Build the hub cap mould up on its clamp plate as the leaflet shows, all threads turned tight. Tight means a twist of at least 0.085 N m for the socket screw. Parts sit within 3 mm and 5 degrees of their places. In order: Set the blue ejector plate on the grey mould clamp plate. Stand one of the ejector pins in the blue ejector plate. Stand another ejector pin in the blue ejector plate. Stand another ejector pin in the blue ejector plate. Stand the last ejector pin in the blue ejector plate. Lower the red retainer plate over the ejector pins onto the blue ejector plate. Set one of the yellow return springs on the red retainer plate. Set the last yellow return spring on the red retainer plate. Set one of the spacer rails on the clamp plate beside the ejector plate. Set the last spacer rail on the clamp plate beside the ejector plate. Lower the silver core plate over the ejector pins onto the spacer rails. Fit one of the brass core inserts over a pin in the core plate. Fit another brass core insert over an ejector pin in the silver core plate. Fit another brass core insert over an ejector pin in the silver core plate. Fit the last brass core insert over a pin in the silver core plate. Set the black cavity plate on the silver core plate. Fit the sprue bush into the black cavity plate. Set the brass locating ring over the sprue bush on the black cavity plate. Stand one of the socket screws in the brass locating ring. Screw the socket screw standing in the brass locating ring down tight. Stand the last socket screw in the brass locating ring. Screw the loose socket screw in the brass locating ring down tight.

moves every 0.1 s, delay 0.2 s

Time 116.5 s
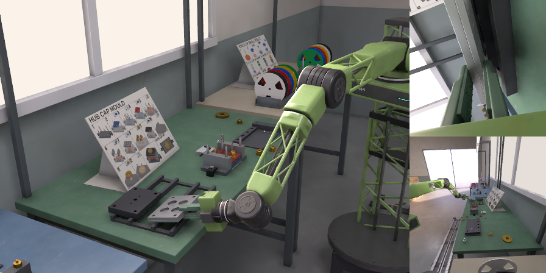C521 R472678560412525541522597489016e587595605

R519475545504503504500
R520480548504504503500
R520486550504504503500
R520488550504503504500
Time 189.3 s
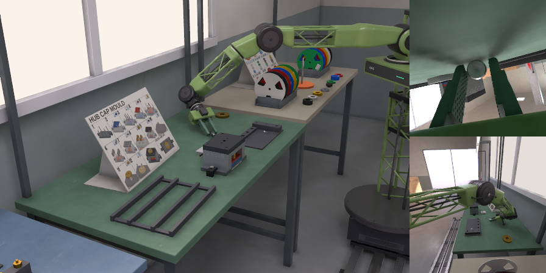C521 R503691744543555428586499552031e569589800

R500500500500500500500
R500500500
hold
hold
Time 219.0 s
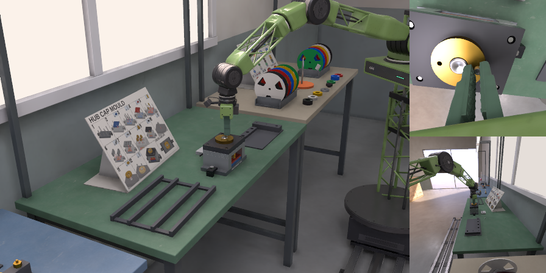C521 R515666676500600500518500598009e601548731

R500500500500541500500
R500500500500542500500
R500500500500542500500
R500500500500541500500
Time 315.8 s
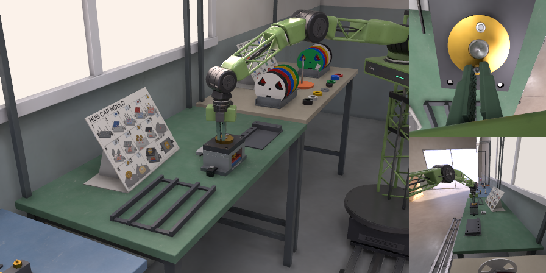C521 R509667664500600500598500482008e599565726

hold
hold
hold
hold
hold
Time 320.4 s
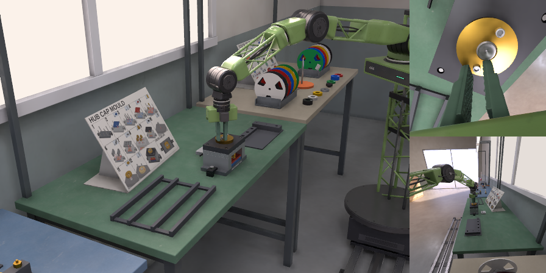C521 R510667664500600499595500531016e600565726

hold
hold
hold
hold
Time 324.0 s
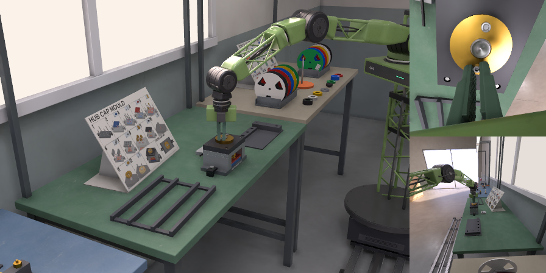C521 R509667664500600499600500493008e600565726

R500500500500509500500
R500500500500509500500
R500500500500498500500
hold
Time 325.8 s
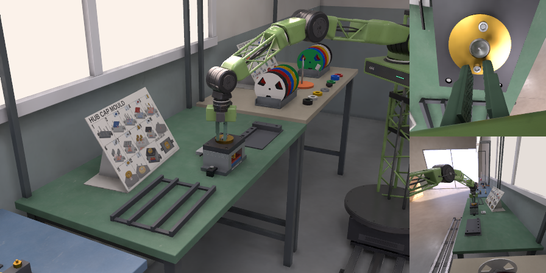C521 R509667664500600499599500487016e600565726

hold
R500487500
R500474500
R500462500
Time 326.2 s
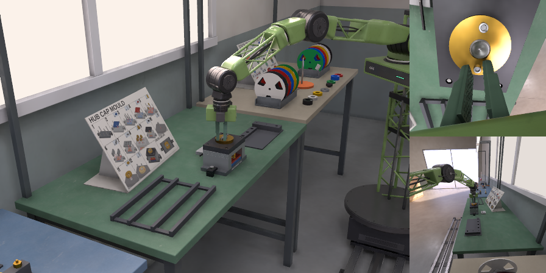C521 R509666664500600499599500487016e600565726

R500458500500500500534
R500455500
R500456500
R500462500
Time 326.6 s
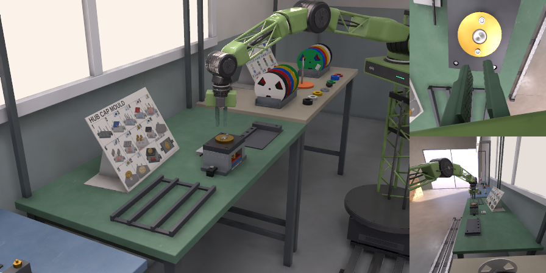C521 R509650664500600499599500487021e601556727

R500470500
R500482500
hold
hold
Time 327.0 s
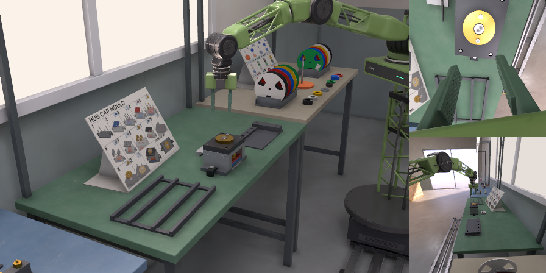C521 R509634664499600499599501487050e603548728

hold
hold
hold
hold
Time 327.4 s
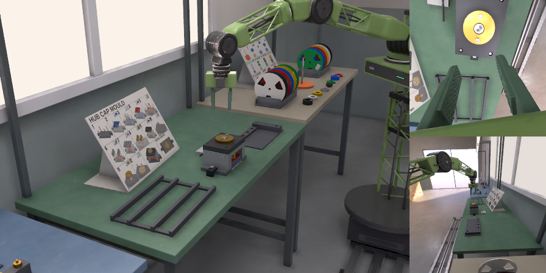C521 R509634664500600499599500487050e603547728

hold
hold
hold
hold
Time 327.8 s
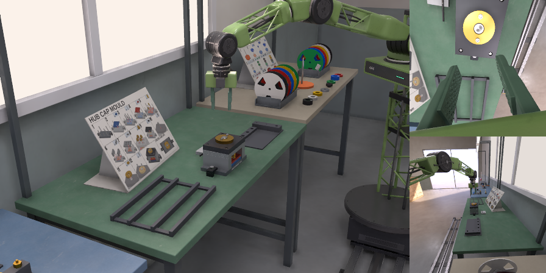C521 R509634664500600499599500487050e603547728

hold
hold
hold
hold
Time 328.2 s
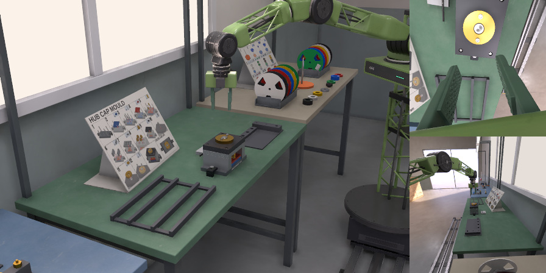C521 R509634664500600499599500487050e603547728

done
